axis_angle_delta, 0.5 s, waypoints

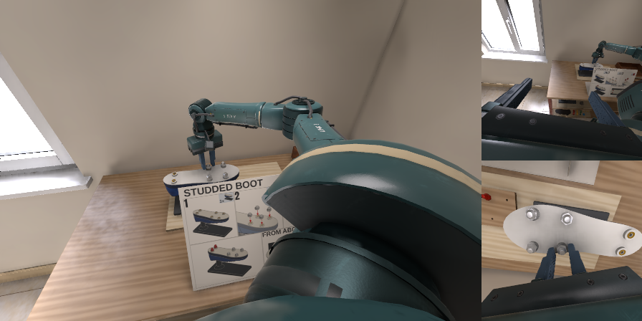R 506 -452 179, 0 1 -100, 37 93 1, 25. L 266 311 600, 64 -62 -45, -74 -66 -13, 110. Base. Head -54 38. Camera 80 -70 632, 46 -64 -62, -81 -59 0

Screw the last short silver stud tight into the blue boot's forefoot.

right position: 0.0 0.0 0.0; rotation: 0.07 -0.08 0.99 1.4; gripper: 1.1
left position: 0.0 0.0 0.0
base: 0.0 0.0 0.0
